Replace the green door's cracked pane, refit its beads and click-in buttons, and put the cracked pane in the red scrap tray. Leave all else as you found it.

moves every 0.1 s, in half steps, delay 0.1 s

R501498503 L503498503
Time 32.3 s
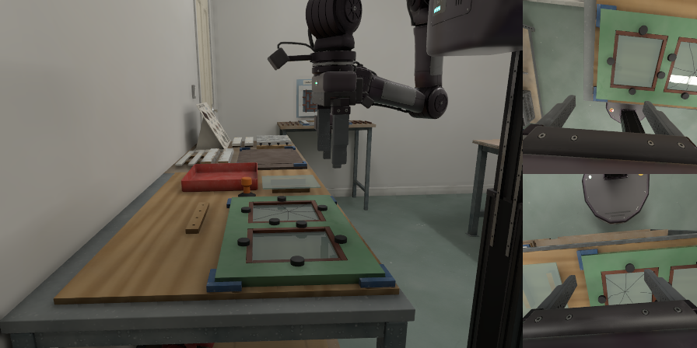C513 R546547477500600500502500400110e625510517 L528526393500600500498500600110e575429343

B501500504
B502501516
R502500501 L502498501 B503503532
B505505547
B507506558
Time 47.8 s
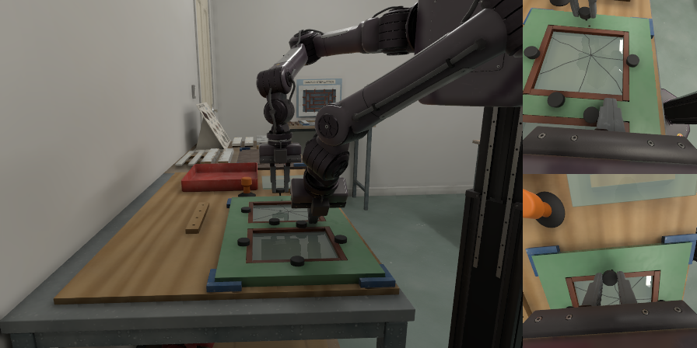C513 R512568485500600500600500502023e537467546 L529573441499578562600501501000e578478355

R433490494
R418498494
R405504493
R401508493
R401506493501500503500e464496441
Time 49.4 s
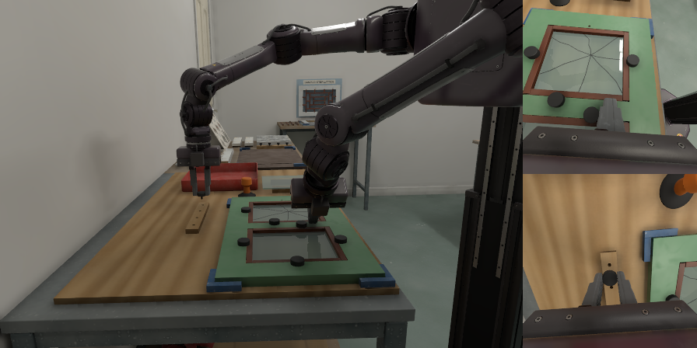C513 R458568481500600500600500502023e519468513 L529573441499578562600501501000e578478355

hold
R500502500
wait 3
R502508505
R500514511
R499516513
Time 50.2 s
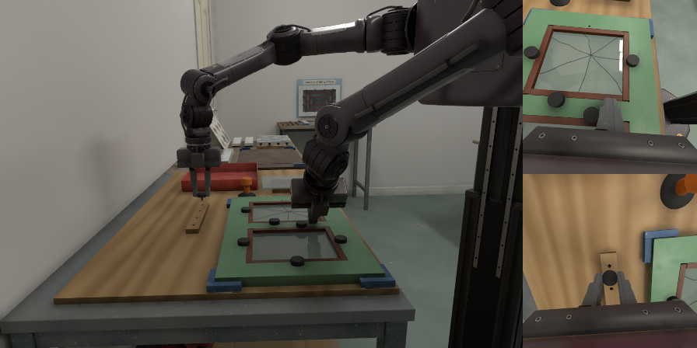C513 R459569481500600500600500502023e519469513 L529573441499578562600501501000e578478355

R500516511
R501516507
R501514503
R500514500
R501514498
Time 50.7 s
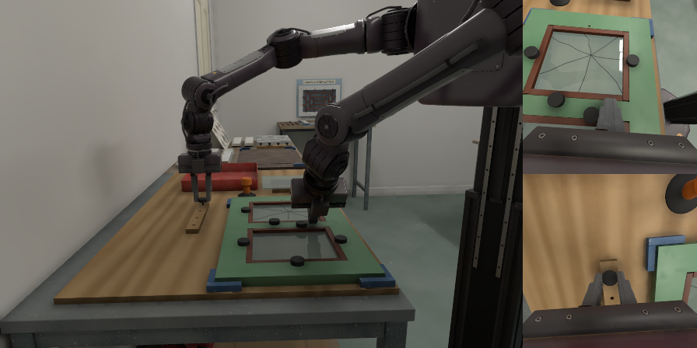C513 R459573483500600500600500502023e519471513 L529573441499578562600501501000e578478355

hold
R500502500500500500511
hold
hold
hold
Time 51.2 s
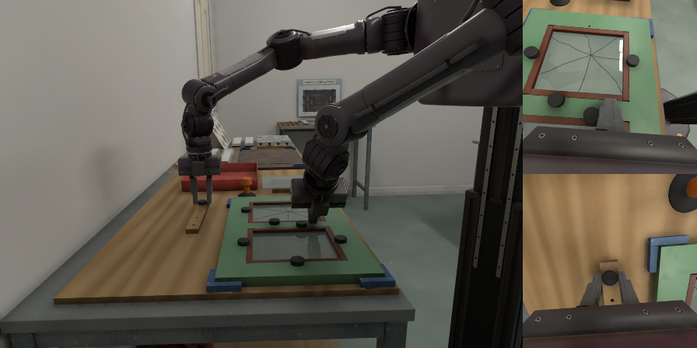C513 R458575483500600500600500502033e519472512 L529573441499578562600501501000e578478355

hold
R502490501
R504478500
R515470495
R532470492
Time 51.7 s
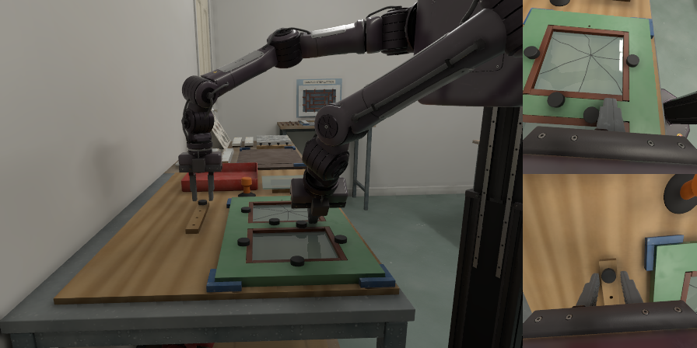C513 R459572483500600501600500502034e519470513 L529573441499578562600501501000e578478355

R554478486
R573488481e516486546
R589496479e518488544 Le492506514
R597498475e516492539
R600500474
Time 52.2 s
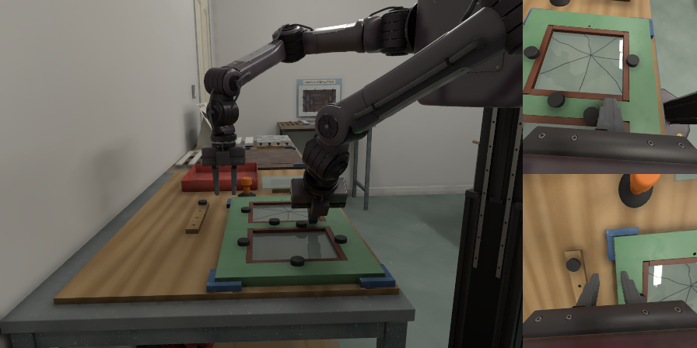C513 R475567479499600501600501502034e523466526 L529573441499578562600501501000e578477355

R600504474
R600502474
R600502474
R600502474
R600502474
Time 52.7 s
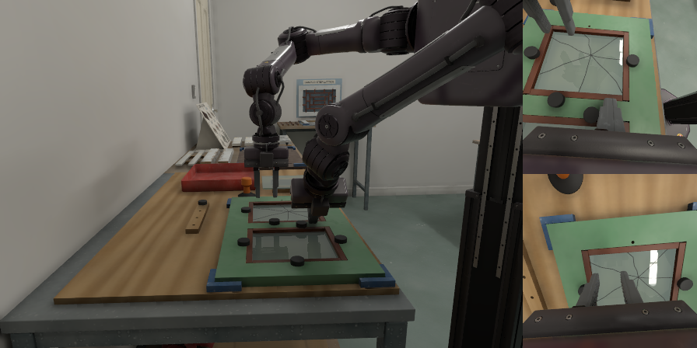C513 R505567471499600500600501502034e527467534 L529573441499578562600501501000e578477356

R600502474
R597502475e492504488
R590502477e487502484
R579502481
R557500487
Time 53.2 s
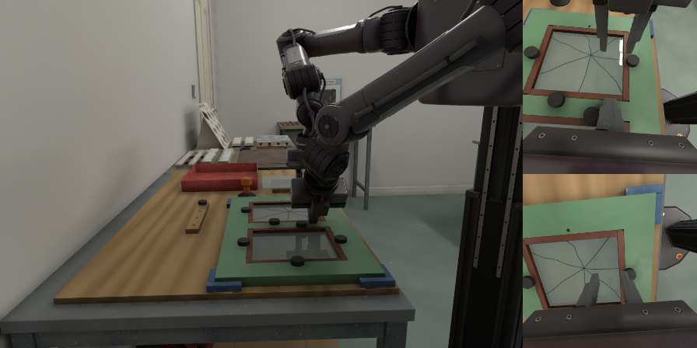C513 R532568465499600500600501502034e526468532 L529573441499578562600501501000e578477356

R534500492
R514500497
hold
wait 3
R498502499
hold
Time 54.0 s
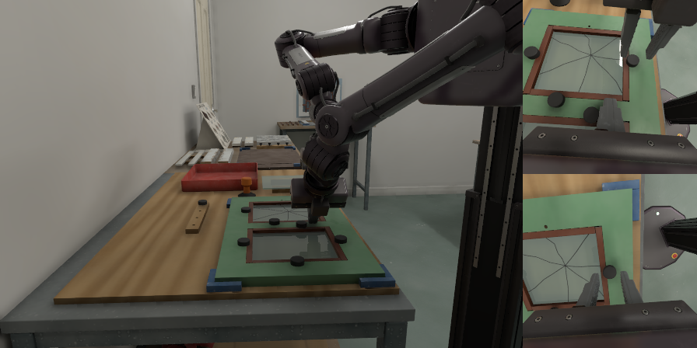C513 R538568463500600500600500502034e525470529 L529573441499578562600501501000e578477356

hold
hold
R499508502
R499518502
R499522502
R499520502
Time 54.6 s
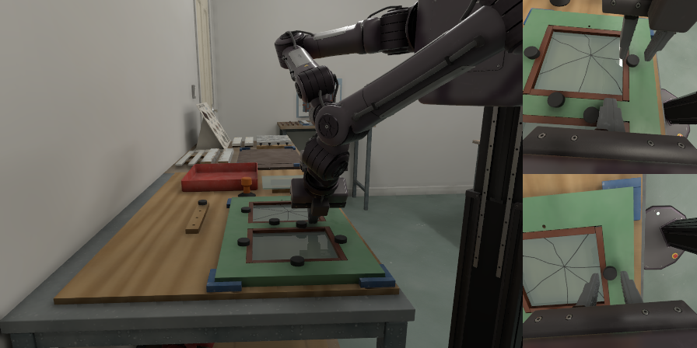C513 R538570463500600500600500502034e525471529 L529573441499578562600501501000e578477356

R500516500
R500512500
hold
hold
R498502499498502499466
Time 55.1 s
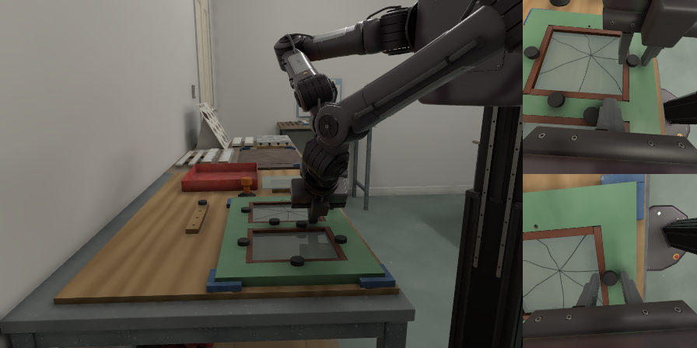C513 R538574463500600501600500502034e525472528 L529573441499578562600501501000e578477356

hold
R499500502500500500500
hold
hold
hold
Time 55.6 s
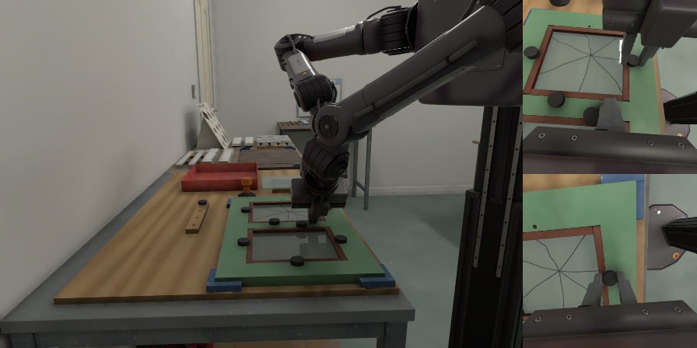C513 R538574463500600500600500501024e525472529 L529573441499578562600501501000e578477356

hold
R497492501
R497484501
R499478502
R496476500
R487474501
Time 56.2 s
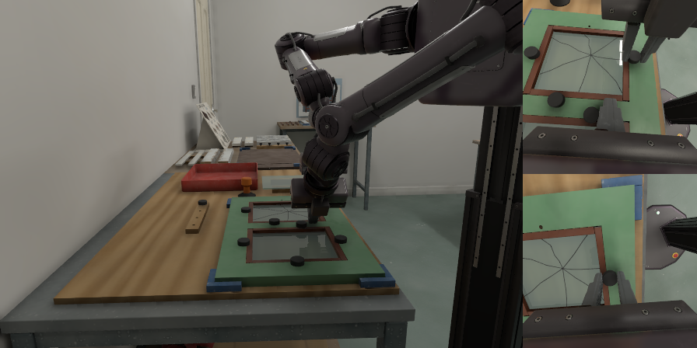C513 R538570463500600500600500501023e525471529 L529573441499578562600501501000e578477356

R471474501
R450482505
R429490505e501484507
R413498507e499486497
R402504507
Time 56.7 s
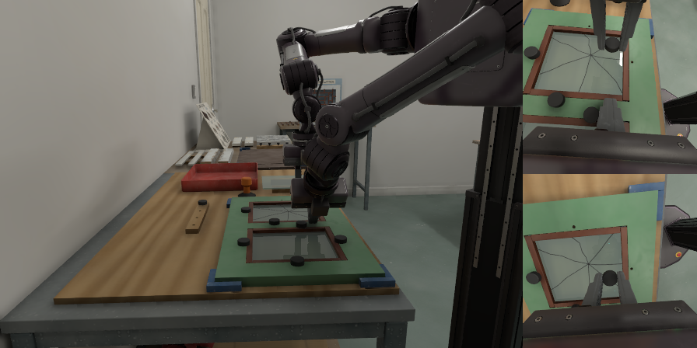C513 R525565464500600500600500501023e526468532 L529573441499578562600501501000e578477356

R399504508
R397504507
R397504507
R399506508
R400504506e480496459
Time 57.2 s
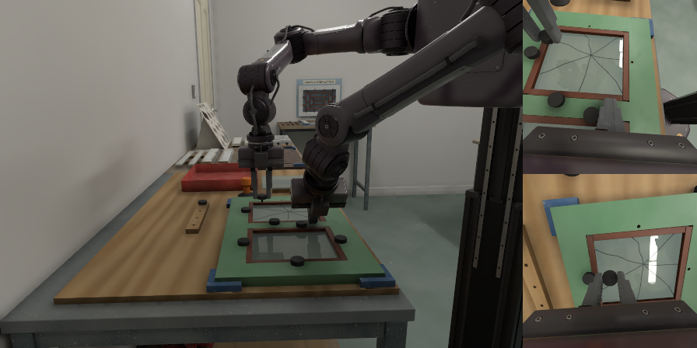C513 R497566466500600500600500501023e524467528 L528573441499578562600501501000e578477356

R400504506e479496452
R397504507e477500445
R401506509
R408504507
R422504506
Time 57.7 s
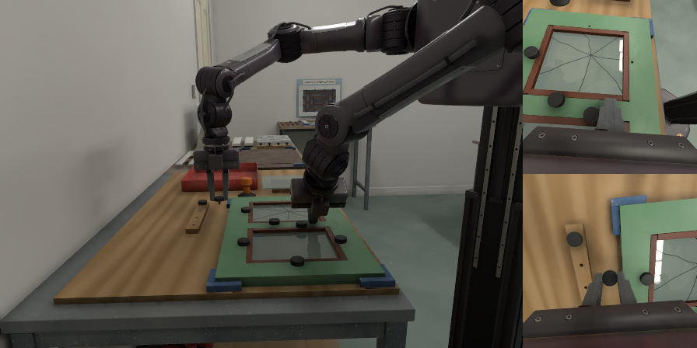C513 R472568468501600500600499502023e519467515 L528573441499578562600501501000e578477356

R444502505
R464502502
R484500502
hold
hold
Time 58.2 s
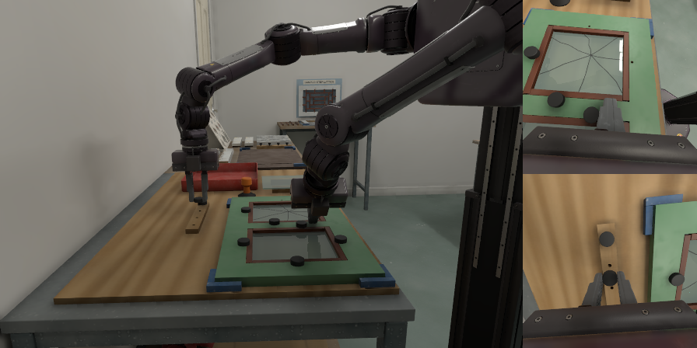C513 R459568469500600500600500501023e517469504 L528573441499578562600501501000e578477356

R500500500
hold
R500508504
R501514509
R500516511
R500516511
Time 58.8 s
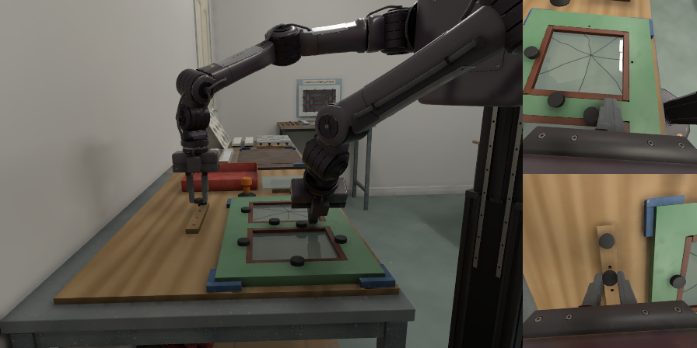C513 R458569469500600500600500501023e517470504 L528573441499578562600501501000e578477356

R501516507
R501516503
R500514500
R500514500
hold
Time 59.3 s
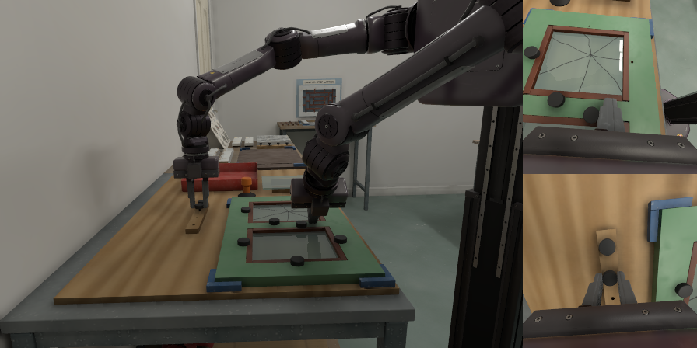C513 R458573471500600500600500501023e517472504 L528573441499578562600501501000e578477356

R502502501500500500511
hold
hold
hold
hold
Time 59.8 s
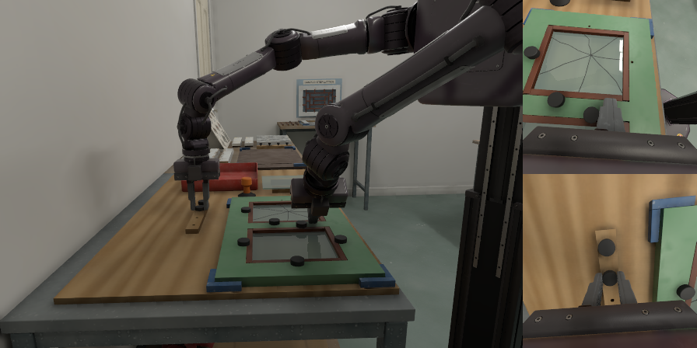C513 R459575471500600500600500501024e517473503 L528573441499578562600501501000e578477356

hold
hold
R500492500
R503480499
R512472496
R526472494
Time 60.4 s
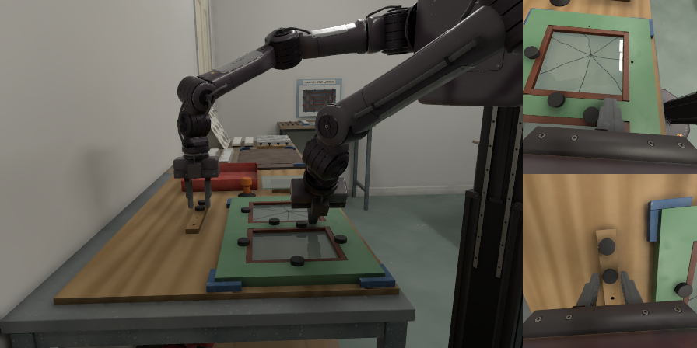C513 R459572471500600500600500501034e517471504 L528573441499578562600501501000e578477356

R543478490
R561486484
R576494478
R585500477e509492534
R583504478
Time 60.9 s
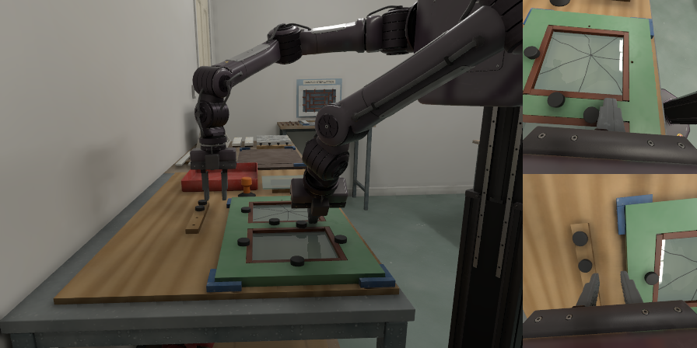C513 R472567467499600500600501501034e519468515 L528573441499578562600501501000e578477356

R570502482
R548502488
R529502493
R514502497
hold
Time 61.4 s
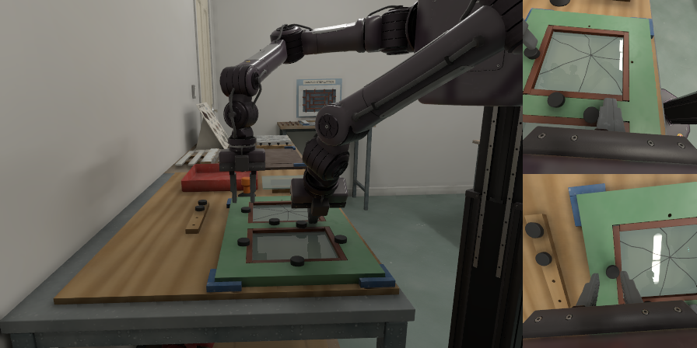C513 R489568463500600500600500501034e521467521 L528573441499578562600501501000e578477356

hold
R500510500
R500518500
R499522502
R499520502
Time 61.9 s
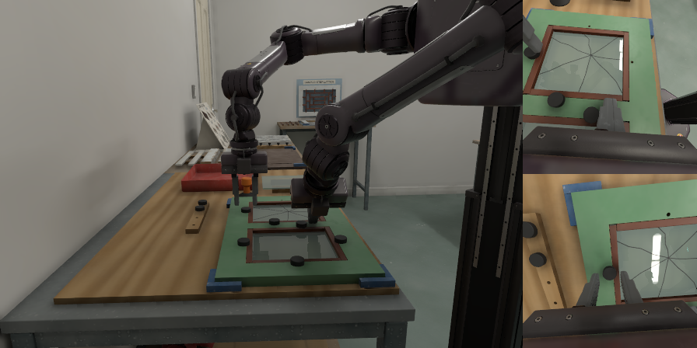C513 R489570462500600500600500501034e521468521 L528573441499578562600501501000e578477356

R500518500
R500512500
R500506500
hold
hold
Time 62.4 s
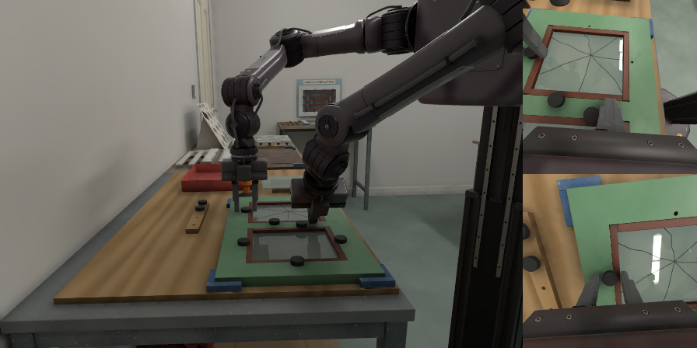C513 R489574463500600500600500501034e521470520 L528573441499578562600501501000e578477356

R500500500500500500466
hold
hold
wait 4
R500494500
R500486500
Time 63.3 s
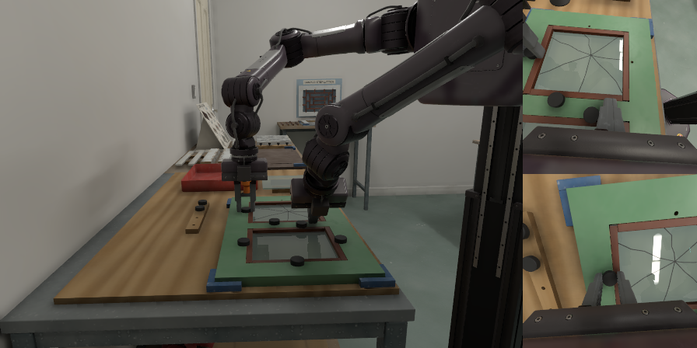C513 R489574463500600500600500501023e521470520 L528573441499578562600501501000e578477356

R500476500
R498466499
R490472498
R476478496
R456484490
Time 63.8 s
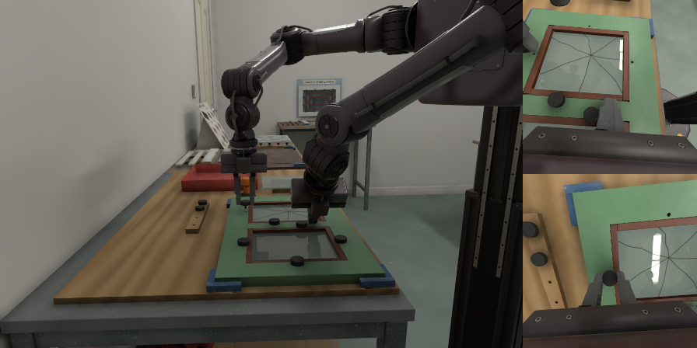C513 R489568462500600500600500501023e521468521 L528573441499578562600501501000e578477356

R441492486e484492454
R423502483
R412508483
R418510483
R428510485
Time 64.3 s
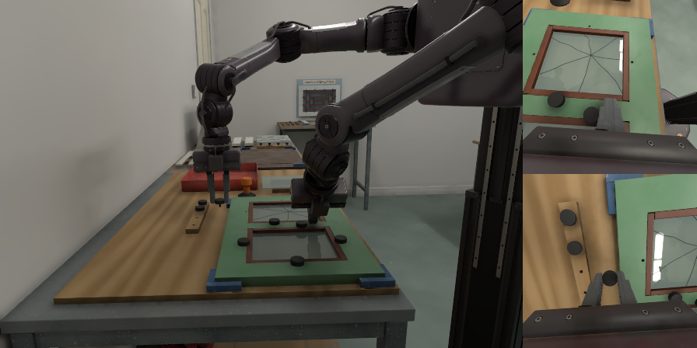C513 R471567459501600500600499501023e517467507 L528573441499578562600501501000e578477356

R447506491
R467502495
R487502499
R497502501
hold
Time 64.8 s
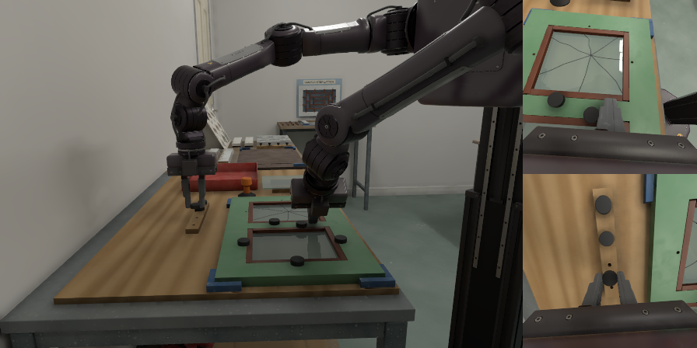C513 R459568456500600500600500502023e516471494 L528573441499578562600501501000e578477356

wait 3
R502500501
hold
hold
R501506507
R502514512
R502518512
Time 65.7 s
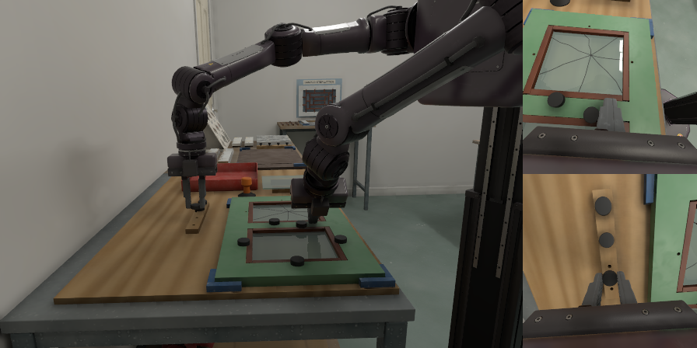C513 R459569457500600500600500501023e516471494 L528573441499578562600501501000e578477356

R500516511
R500514506
R501514503
R500516500
R500514500
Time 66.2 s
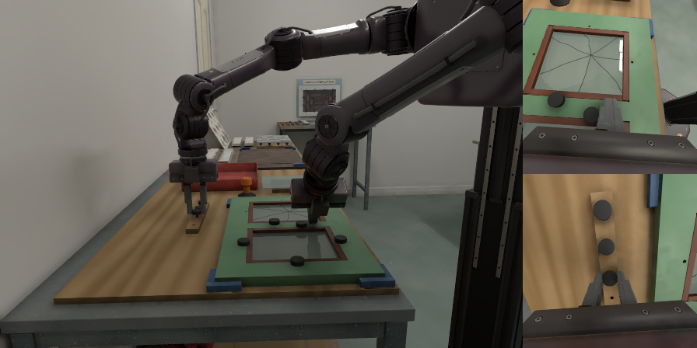C513 R459573458500600500600500501023e517473494 L528573441499578562600501501000e578477356

R502508501
R501502503500500500511
hold
hold
R500500500
hold
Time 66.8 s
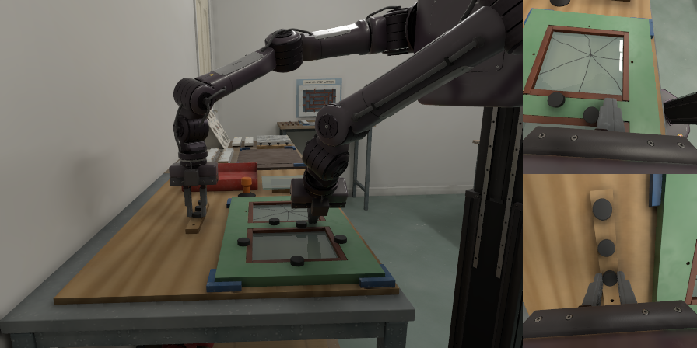C513 R459575458500600500600500501023e517474494 L528573441499578562600501501000e578477356

hold
hold
R502490501
R504476500
R518468494
